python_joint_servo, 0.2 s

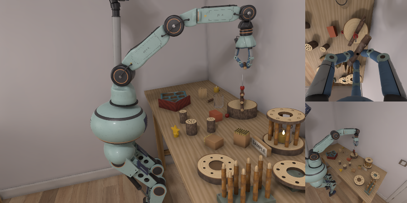R joints 11 40 46 2 86 12, 613 -112 292, 0 0 -100, 92 -39 0, 23, tips 0 -15 147, 18 11 146, -18 11 147. Torso joints 261. Base. Camera 93 -1233 584, 1 94 -35, 99 -6 -12
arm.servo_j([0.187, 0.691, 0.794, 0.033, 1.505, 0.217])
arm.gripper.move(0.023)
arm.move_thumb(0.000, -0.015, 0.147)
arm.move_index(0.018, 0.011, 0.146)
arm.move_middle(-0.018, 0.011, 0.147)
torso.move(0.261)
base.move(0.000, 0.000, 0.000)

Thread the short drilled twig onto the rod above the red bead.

arm.servo_j([0.180, 0.706, 0.816, 0.032, 1.469, 0.223])
arm.gripper.move(0.008)
arm.move_thumb(0.000, -0.001, 0.139)
arm.move_index(0.014, 0.001, 0.143)
arm.move_middle(-0.013, 0.001, 0.144)
